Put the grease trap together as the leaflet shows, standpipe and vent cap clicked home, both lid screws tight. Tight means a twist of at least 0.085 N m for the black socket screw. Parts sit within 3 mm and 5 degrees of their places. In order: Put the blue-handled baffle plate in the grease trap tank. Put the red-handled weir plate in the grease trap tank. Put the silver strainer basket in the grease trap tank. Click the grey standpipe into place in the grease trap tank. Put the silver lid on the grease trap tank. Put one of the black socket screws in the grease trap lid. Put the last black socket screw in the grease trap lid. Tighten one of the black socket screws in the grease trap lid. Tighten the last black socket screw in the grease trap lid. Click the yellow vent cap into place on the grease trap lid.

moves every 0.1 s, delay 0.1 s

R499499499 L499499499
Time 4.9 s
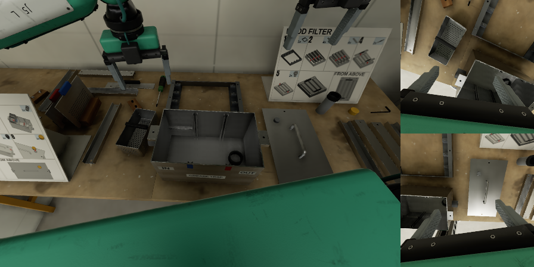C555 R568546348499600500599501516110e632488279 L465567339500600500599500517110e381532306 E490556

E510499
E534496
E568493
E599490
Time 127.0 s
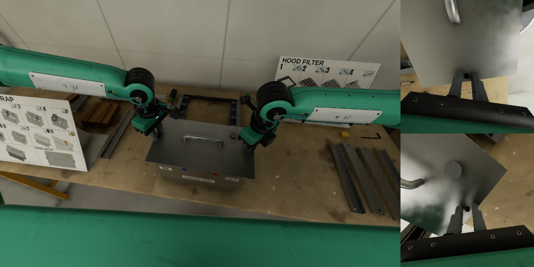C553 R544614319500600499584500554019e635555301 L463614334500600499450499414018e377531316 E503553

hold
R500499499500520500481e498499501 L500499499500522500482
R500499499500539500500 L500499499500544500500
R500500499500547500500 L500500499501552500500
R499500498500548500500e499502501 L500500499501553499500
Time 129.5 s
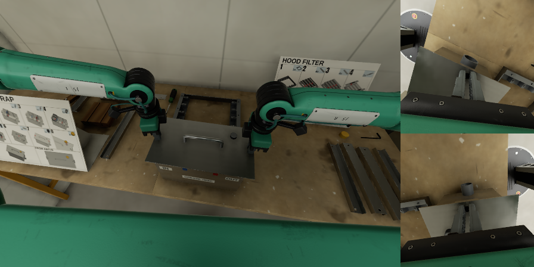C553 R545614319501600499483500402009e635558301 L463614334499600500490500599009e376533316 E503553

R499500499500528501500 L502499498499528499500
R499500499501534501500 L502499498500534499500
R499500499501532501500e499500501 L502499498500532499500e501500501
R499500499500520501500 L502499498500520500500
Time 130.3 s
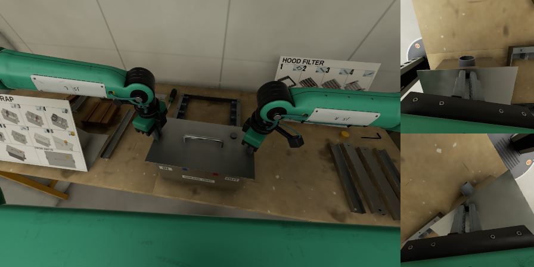C553 R545613319500600499436500423009e635558300 L463614334499600500540500592009e376534316 E503553

R499500499500529500500 L501499498499529499500
R499500499501534501500 L501499498500534499500e502501501
R499500499501532501500 L501499498500532499500
R499500499500520500500 L501499497500521500500
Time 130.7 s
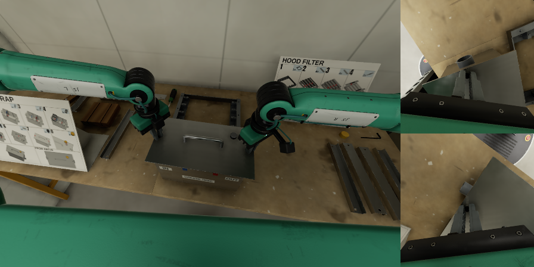C553 R544614319500600500411500454009e635559300 L463614334500600500573500569009e376534316 E503553

R499500499500508500500
hold
hold
R499500500500506501500 L501499497499514499500
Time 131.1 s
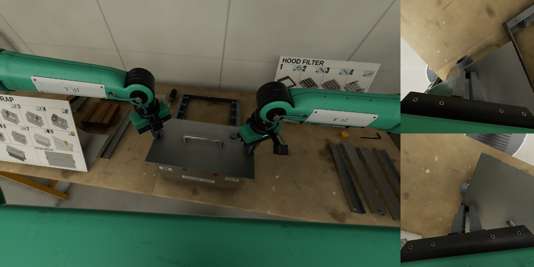C553 R544614319501600499406500466009e635560300 L463614334499600500581500559009e376535316 E503553

R499500500500513501500 L501499497499529499500
R499500499501516500500 L501499498499534500500e500499501
R499500499501515500500 L501499497500532500500
R499500499500509500500 L501499497500520500500
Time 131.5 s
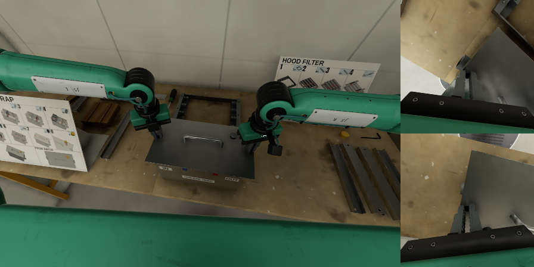C553 R544614319501600500401501484009e635560300 L463614334500600500597500523009e376535316 E503553

hold
L501499498499501500500
hold
hold
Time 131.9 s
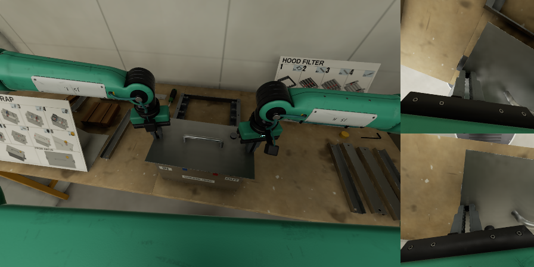C553 R544614319501600499401501489009e634560301 L463614334499600500599501511008e376535316 E503553

R499500499500510501500 L501499498500514499500
R499500499500521501500e500498500 L501499498500529499500
R499500499500525501500 L501499498500534500500
R499500498500523500500 L501499498500532500500e500499501
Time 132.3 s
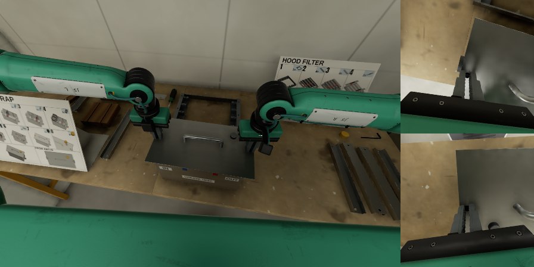C553 R544614319500600499401500514009e635560300 L463614334499600500597501477008e376535317 E503553

R499500498500515500500 L501499499500521499500
hold
hold
hold
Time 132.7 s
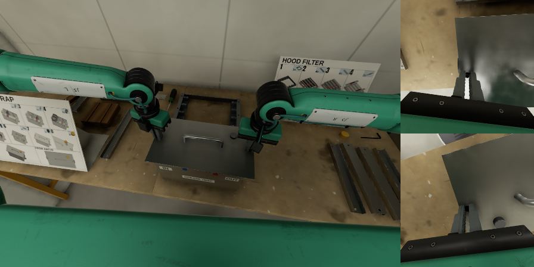C553 R544614319501600499404501527008e635560301 L463614334500600500592500460008e376535316 E503553

R499500499500510501500 L501499499500506500500
R499500499500521501500 L501499499500512500500
R499500499500525500500 L501499499500514500500
R499500499500523500500 L501499499500513499500
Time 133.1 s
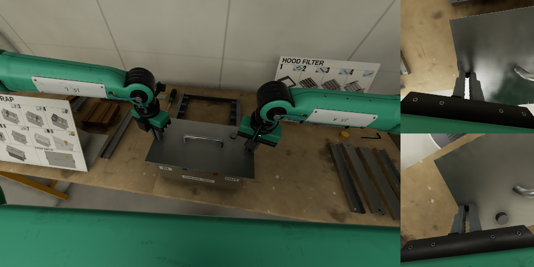C553 R544614319500600499411501546008e635560300 L463614334499600499586500450009e376535316 E503553

R499500499500515500500 L501499499500508499500
hold
hold
R500499499
